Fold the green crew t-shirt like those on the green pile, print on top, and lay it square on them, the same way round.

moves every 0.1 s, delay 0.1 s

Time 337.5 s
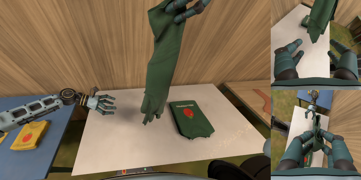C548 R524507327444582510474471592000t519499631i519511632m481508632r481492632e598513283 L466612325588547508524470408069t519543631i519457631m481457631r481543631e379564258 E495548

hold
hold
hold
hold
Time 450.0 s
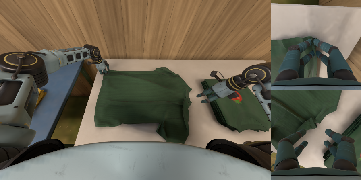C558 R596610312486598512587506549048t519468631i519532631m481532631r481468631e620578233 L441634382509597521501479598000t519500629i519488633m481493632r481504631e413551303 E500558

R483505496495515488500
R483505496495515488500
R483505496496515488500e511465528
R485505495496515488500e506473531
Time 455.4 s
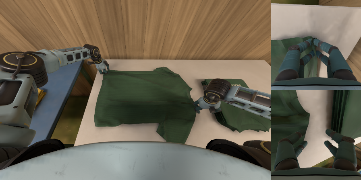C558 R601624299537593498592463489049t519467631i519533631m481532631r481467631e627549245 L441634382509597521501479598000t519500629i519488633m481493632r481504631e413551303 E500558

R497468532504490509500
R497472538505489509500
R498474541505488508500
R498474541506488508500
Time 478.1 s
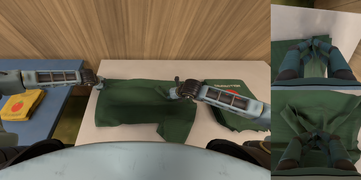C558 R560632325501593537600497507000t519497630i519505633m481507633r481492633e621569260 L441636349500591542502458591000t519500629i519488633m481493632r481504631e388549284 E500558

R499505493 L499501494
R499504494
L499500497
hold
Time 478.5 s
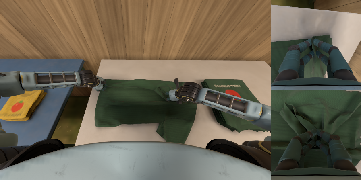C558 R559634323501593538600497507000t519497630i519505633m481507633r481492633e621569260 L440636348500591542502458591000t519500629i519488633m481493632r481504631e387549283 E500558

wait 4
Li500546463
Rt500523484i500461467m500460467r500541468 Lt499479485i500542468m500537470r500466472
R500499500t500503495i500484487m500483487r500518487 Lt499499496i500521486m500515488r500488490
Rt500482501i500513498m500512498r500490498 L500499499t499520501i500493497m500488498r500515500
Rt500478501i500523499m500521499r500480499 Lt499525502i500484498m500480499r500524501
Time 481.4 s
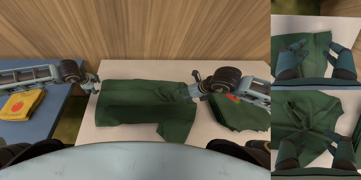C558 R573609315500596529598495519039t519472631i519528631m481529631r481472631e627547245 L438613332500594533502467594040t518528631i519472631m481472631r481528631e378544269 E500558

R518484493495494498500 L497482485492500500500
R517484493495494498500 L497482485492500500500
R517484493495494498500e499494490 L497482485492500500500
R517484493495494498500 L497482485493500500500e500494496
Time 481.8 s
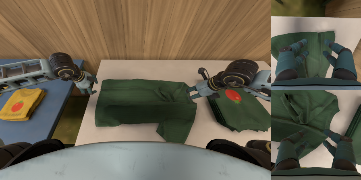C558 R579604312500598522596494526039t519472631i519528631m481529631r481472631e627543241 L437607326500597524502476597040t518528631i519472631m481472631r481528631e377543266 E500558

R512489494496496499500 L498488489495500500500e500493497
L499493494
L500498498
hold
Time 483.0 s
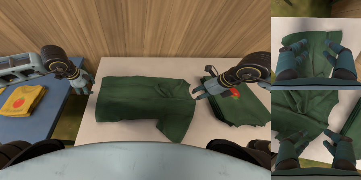C559 R584599309500599517595494532039t519472631i519528631m481529631r481472631e627539235 L437602321500598517501483598040t518528631i519472631m481472631r481528631e377540262 E500558

B437500498
B440500498
B446500498
B457500498
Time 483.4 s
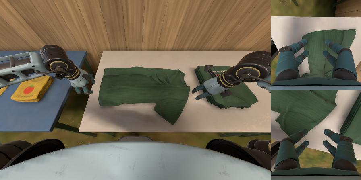C558 R584599311500598518595494532039t519472631i519528631m481529631r481472631e627540239 L436602323500598518501482598040t518528631i519472631m481472631r481528631e377540266 E500558

B471500498
B487500499
hold
hold
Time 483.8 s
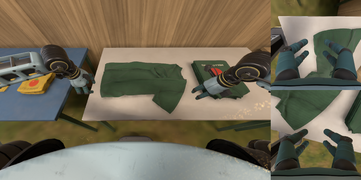C558 R584599311500598518595494532039t519472631i519528631m481529631r481472631e627541240 L437601324500598519501481598040t518528631i519472631m481472631r481528631e377540267 E500558

hold
hold
hold
R500499497
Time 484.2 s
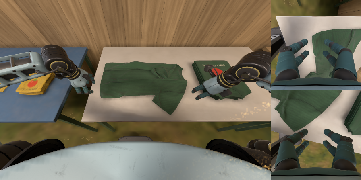C558 R584599310500599517595494532039t519472631i519528631m481529631r481472631e627540237 L437602323500598518501482598040t518528631i519472631m481472631r481528631e377540264 E500558

hold
hold
R493502516500499500500t500505500i500495500m500495500r500505500
R487503531500498500500
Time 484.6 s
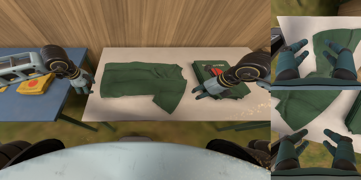C558 R584599311500598517595494532039t519472631i519528631m481529631r481472631e627540238 L437602323500598518501482598040t518528631i519472631m481472631r481528631e377540265 E500558

R481505544500497499500t500504500i500496500m500495500
R480506549500496499500t500506498i500491498m500490497r500509498
R479506550501496499500t500501500i500499500m500499500r500501500
R479505549501496499500t500499500
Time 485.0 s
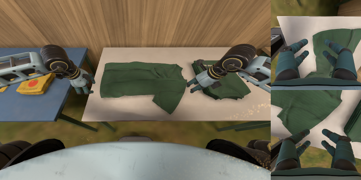C558 R579601323500599517594494535028t519478631i519522631m481522631r481477631e626553253 L436602323500598518501482598040t518528631i519472631m481472631r481528631e377540265 E500558

R479505548501496499500i500503501
R479505548501496499500
R480506549501496499500
R480507549
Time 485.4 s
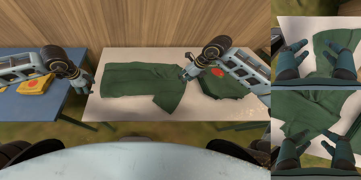C558 R573603339500599516592494539029t519477631i519522631m481523631r481477631e618564271 L437602323500598518501482598040t518528631i519472631m481472631r481528631e377540265 E500558

R480512547501498499500
R479518545
R480524543
R480526542
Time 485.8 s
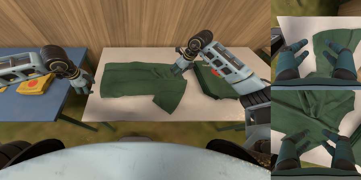C558 R566607355500599516591494541029t519477631i519523631m481523631r481477631e607568284 L437602322500598518501482598040t518528631i519472631m481472631r481528631e377540265 E500558

R480526541
R481525539
R487517527
R493509514
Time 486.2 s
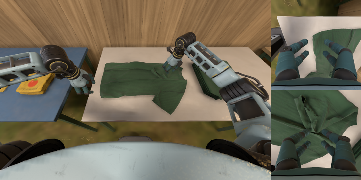C558 R559616369500599515591494541029t519477631i519523631m481523631r481477631e595570294 L437602322500598518501482598040t518528631i519472631m481472631r481528631e377540265 E500558

hold
R501500500502500500500
hold
hold
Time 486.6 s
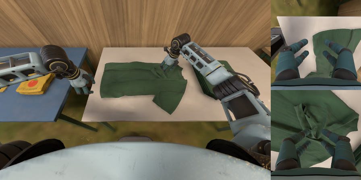C558 R557618373500599517591493541029t519477631i519523631m481523631r481477631e591571296 L437602322500598518501482598040t518528631i519472631m481472631r481528631e377540264 E500558

hold
hold
R501501502501507500500t500494500i500507500m500506500r500494500
R502502505502513501500t500492500i500508500m500508500r500492500
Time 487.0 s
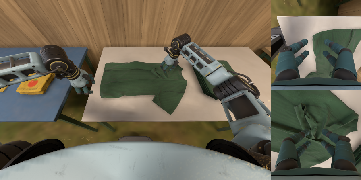C558 R557618373500599517591493541030t519477631i519523631m481523631r481477631e592571295 L437602322500598518501482598040t518528631i519472631m481472631r481528631e377540264 E500558

R502504508502518501500
R502505509503520501500t500497500
R502505509503521501500
R502505508503521501500
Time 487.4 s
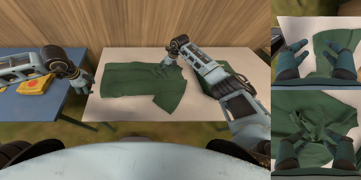C558 R558620376503598519597493522044t519470631i519530631m481530631r481470631e590571296 L437602322500598518501482598040t518528631i519472631m481472631r481528631e377540264 E500558

R503505508503520501500
R502505508503520501500
R502505509503520501500
R502505509503520501500
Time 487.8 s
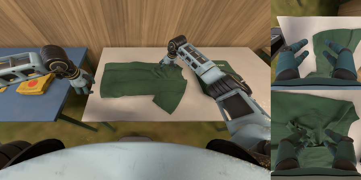C558 R559622379506598521600494498045t519469631i519531631m481531631r481469631e587572298 L437602322500598518501482598040t518528631i519472631m481472631r481528631e377540264 E500558

R502505508503520500500
R502505508502520500500
R502505508502520501500
R502505508503520501500
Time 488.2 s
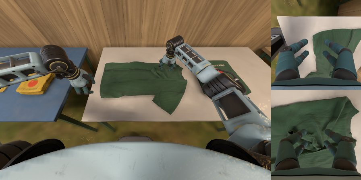C558 R560624383511597521597495474045t519469631i519531631m481531631r481469631e583571299 L437602322500598518501482598040t518528631i519472631m481472631r481528631e377540264 E500558

R503504508503521501500
R502504508503521501500
R503504509503521501500
R502505509503520500500
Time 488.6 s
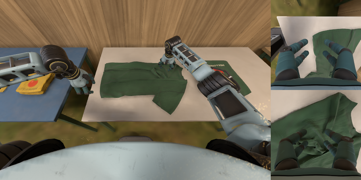C558 R560626386515597521588497452045t519469631i519531631m481531631r481469631e578571302 L437602322500598518501482598040t518528631i519472631m481472631r481528631e377540264 E500558

R502505509503520500500
R502505508503519500500
R501509505502514501500
R500514501502508500500
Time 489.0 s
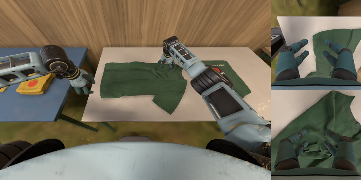C558 R561628389519596520574499433045t519469631i519531631m481531631r481469631e571569304 L437602322500598518501482598040t518528631i519472631m481472631r481528631e377540264 E500558

R499518499501504500500
R497519497
R494514494
R490507490
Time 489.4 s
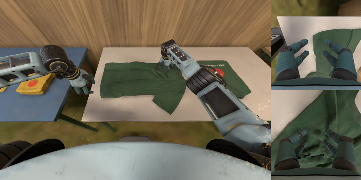C558 R560634390520596519570500429045t519469631i519531631m481531631r481469631e566569305 L437602322500598518501482598040t518528631i519472631m481472631r481528631e377540264 E500558

R489502487
R488500487
R489500487
R488499487
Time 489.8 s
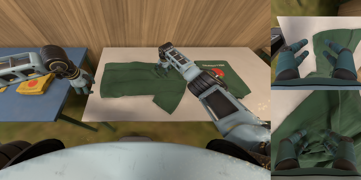C558 R556635386520596520570500429045t519469631i519531631m481531631r481469631e569572303 L437602322500598518501482598040t518528631i519472631m481472631r481528631e377540264 E500558

R488499487
R488500487
R488500487
R488500487
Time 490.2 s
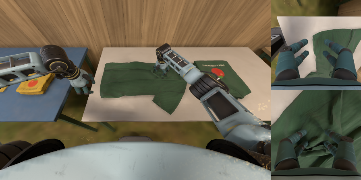C558 R552635382520596520570500429045t519469631i519531631m481531631r481469631e572575302 L437602322500598518501482598040t518528631i519472631m481472631r481528631e377540264 E500558

R488500487
R488500487
R488499488e499508496
R488500488e499507496
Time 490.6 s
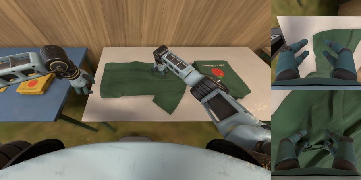C558 R548635379520596520570500429045t519469631i519531631m481531631r481469631e573577300 L437602322500598518501482598040t518528631i519472631m481472631r481528631e377540264 E500558

R488500487
R488500487
R488500487
R488500488
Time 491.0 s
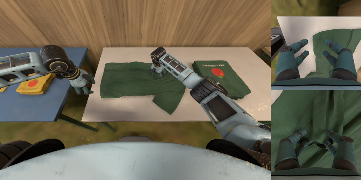C558 R544635375520596520570500429045t519469631i519531631m481531631r481469631e574579299 L437602322500598518501482598040t518528631i519472631m481472631r481528631e377540264 E500558

R488498489
R490495489
R492491490
R495488491
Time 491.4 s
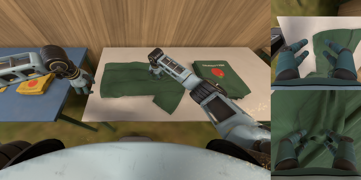C558 R540634371520596520570500429045t519469631i519531631m481531631r481469631e574580298 L437602322500598518501482598040t518528631i519472631m481472631r481528631e377540264 E500558

R496486492
R496485492
R496485492
R497485493
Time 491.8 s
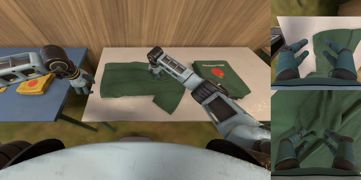C558 R538629368520596520570500429045t519469631i519531631m481531631r481469631e575580298 L437602322500598518501482598040t518528631i519472631m481472631r481528631e377540264 E500558

R498489495
hold
hold
hold
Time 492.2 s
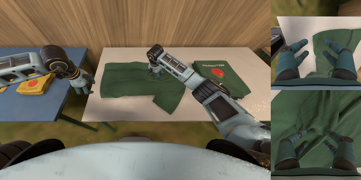C558 R537627367520596520570500429045t519469631i519531631m481531631r481469631e576579299 L437602322500598518501482598040t518528631i519472631m481472631r481528631e377540265 E500558

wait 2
R507492485498499503500t500503500i500496500m500496500r500504500e516497497 L503504500499500500500
R514484471495499505500t500509498i500485497m500485497r500514497e531496491 L505509501497500500500
R520478460493500507500t500504499i500494499m500493499r500506499 L508513502496500500500
R523477456492500507500t500499500i500501500m500501500r500499500 L509513503496500500500
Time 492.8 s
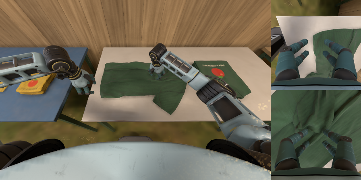C558 R539624362517597517571500430032t519475630i519523630m481524630r481476630e581578297 L438604323501599516501484599040t518528631i519472631m481472631r481528631e378540266 E500558

R523477456492500508500i500506501 L508514503496499500500
R522478456492500507500r500495501e539490481 L508514504496499500500
R520484454492500506500e540484480 L507514503496499500500
R519491451493500505500r500499501e539483478 L508514503496500500500
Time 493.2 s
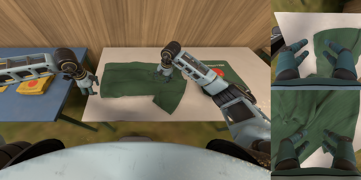C558 R546616348508599510571501430039t519472631i519527631m481527631r481473630e594578291 L440609324500599511501489599040t518528631i519472631m481472631r481528631e380539271 E500558

R518498449494500504500 L508514503496500500500
R517501448495500504500 L508514503496500500500
R516503448496500503500 L507514504496500500500
R516504448496500503500 L507514503496500500500
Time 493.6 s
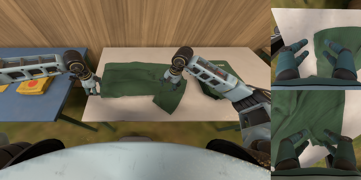C558 R552615331504600505571501430039t519472631i519527631m481527631r481472631e606573282 L442614325500600506501494600040t518528631i519472631m481472631r481528631e383539276 E500558

R516504448496500503500 L507514504496500500500
R515503451496500503500 L507513503496499500500
R511502464 L505509502
hold
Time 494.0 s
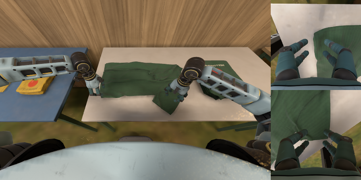C558 R557617315500600502571501430039t519472631i519527631m481527631r481472631e616570270 L445618327500600500500500600040t518528631i519472631m481472631r481528631e386540282 E500558

hold
R500500498
L500500499
hold
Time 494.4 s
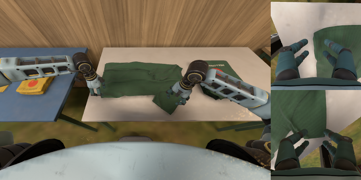C558 R557617312500600500571500430039t519472631i519527631m481527631r481472631e619568266 L445619327500600500500500600040t518528631i519472631m481472631r481528631e387541283 E500558

R500501498500504500500 L500501499
R498504497500512500500 L500503499
R496507495500518500500 L500506500
R495509494500522500500 L500507500
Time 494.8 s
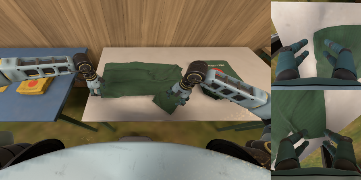C558 R557618312500600500566500425039t519472631i519527631m481527631r481472631e619568266 L445620327500600500500500600040t518528631i519472631m481472631r481528631e387541283 E500558

R495509494500523500500 L500508500
R495509495500523500500 L500508499
R495509495500523500500 L500508499
R495510494500523500500 L500508499
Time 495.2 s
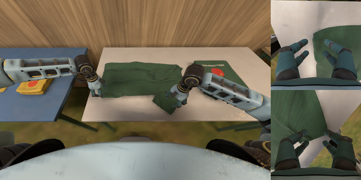C558 R556621310500600500544500410039t519472631i519527631m481527631r481472631e618570266 L445623327500600500500500600040t518528631i519472631m481472631r481528631e388542283 E500558

R496509494500523500500 L500508499
R496509494500523500500 L501508499500501500500
R496509494500522500500 L501508499
R495509494500522500500 L501508499
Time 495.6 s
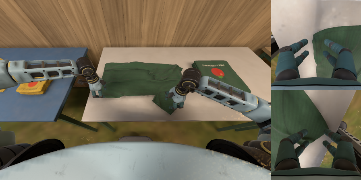C558 R554624308500600500518500402039t519472631i519527631m481527631r481472631e617572266 L445626327500600500500500600040t518528631i519472631m481472631r481528631e388543284 E500558

R495509494500522500500 L500508500
R495509495500523500500 L500507500
R495509495500523500500 L500507500
R496509494500523500500 L500507499
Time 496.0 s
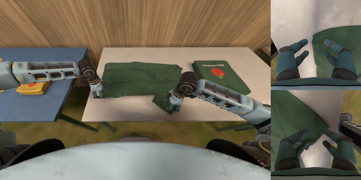C558 R552627307500600500492500400039t519472631i519527631m481527631r481472631e617575265 L445628328500600500500500600040t518528631i519472631m481472631r481528631e389544285 E500558

R496509494500523500500 L500508499
R495509494500523500500 L500508499
R495509495500523500500 L501508499e505500505
R495509495500523500500 L501508499
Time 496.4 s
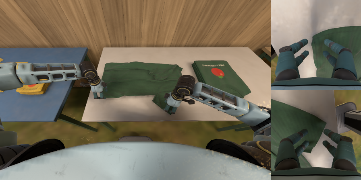C558 R551631305500600500462500407039t519472631i519527631m481527631r481472631e615578265 L446631328500600500501500600040t518528631i519472631m481472631r481528631e389545286 E500558

R496510494500523500500 L500508500
R496509494501522500500 L500507500
R496508495501518500500 L500506499
R497504497500511500500
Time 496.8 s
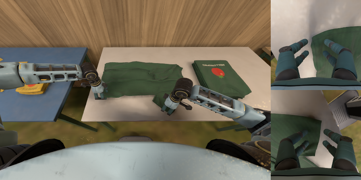C558 R549633304500600500442500418039t519472631i519527631m481527631r481472631e615579264 L446633328500600500500500600040t518528631i519472631m481472631r481528631e390544287 E500558

L500501499
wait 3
R500500499 L500500499
R500502499 L500501499
R500504499501500500500 L500503499
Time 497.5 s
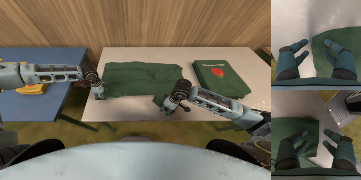C558 R549634303500600500437500422039t519472631i519527631m481527631r481472631e614581264 L446634328500600500500500600040t518528631i519472631m481472631r481528631e390545287 E500558

R500505499 L500505499501500501500
R500505499 L500506499
R501505499 L500506499
R500506499 L500505499
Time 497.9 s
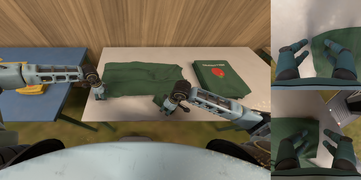C558 R549635303500600500437500422039t519472631i519527631m481527631r481472631e614581263 L446635328500600500500500600040t518528631i519472631m481472631r481528631e391545287 E500558

R500506499 L500505499
R500505499 L500505499
R500503499
hold
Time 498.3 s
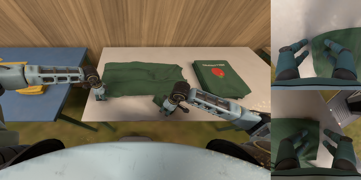C558 R549637303500600500437500422039t519472631i519527631m481527631r481472631e614581263 L446637328499600501501499600040t518528631i519472631m481472631r481528631e391546288 E500558

Rt500500501
Lr500500501
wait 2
Lr500501501
hold
Rt500503500i500498500m500498500r500502500 Lt500498500i500502500m500502500r500499501
Rt500505500i500496500m500495500r500505500 Lt500496500i500505500m500504500r500496500
Rt500505500
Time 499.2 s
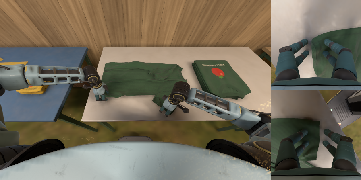C558 R549637304500600501437501422039t519472631i519527631m481527631r481472631e614582263 L446637328500600501500499600040t518528631i519472631m481472631r481528631e391546288 E500558

R500502499t500505500i500496500m500495500r500505500 Lt500496500i500505500m500504500r500495500
Rt500505500i500496500m500496500r500505500 Lt500496500i500505500m500504500
Rt500505500i500496500m500496500r500505500 Lt500496500m500504500r500496500
Rt500505500i500496500m500496500r500505500 Lt500496500i500504500m500504500r500501500
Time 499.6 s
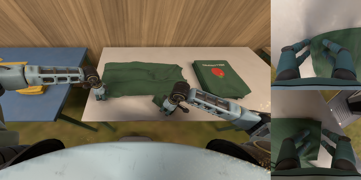C558 R549637304500600501437501422029t519477631i519523631m481522631r481477631e614581263 L446637328500600501500499600029t518523631i519478631m481477631r481525631e391546288 E500558

Rt500505500i500496500m500496500r500505500 Lt500496500i500504500m500504500
Rt500505500i500496500m500496500r500505500 Lt500496500i500504500m500504500
Rt500505500i500496500m500496500r500504500 Lt500496500i500504500
Rt500504500i500496500m500496500r500504500 Lt500496501i500504501m500504501
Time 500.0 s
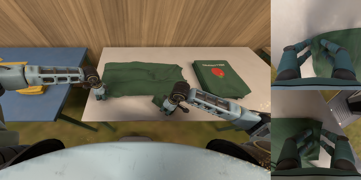C558 R549637304500600501437501422019t519483631i519518631m481517631r481482631e614581263 L446638328500600501500499600020t518518631i519482631m481481631r481524630e391546288 E500558

Rt500504500i500496500m500496500r500504500 Lt500496500i500504500
Rt500504500i500496500m500501500r500504500 Lt500495500i500505500m500504500
Rt500504500i500501500r500504500 Lt500495500i500506500m500505500
Rt500504500r500504500 Lt500495500m500505500
